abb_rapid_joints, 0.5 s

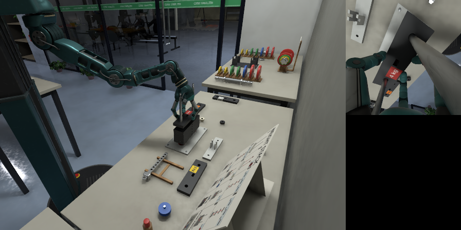R joints 29 51 55 -17 -72 -154, 593 -323 141, -2 2 -100, -57 82 3, 55, tips 0 -50 152, 25 15 149, -25 14 150. Torso joints 630. Base. Camera 227 -1067 636, 33 79 -51, 91 -40 -4
MoveAbsJ [29.4,50.8,55.4,-16.9,-71.7,-153.7], vmax, fine, tool0;
g_MoveTo 55.1;
Set_thumb [0.0,-49.7,151.6];
Set_index [25.3,14.6,149.2];
Set_middle [-24.8,14.3,149.7];
Set_torso [629.6];
Set_base [0.0,0.0,0.0];

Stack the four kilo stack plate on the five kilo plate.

MoveAbsJ [29.4,49.6,53.2,-17.5,-67.9,-152.4], vmax, fine, tool0;
g_MoveTo 40.1;
Set_thumb [0.0,-16.3,141.2];
Set_index [23.3,-3.4,145.2];
Set_middle [-16.8,-4.7,142.6];
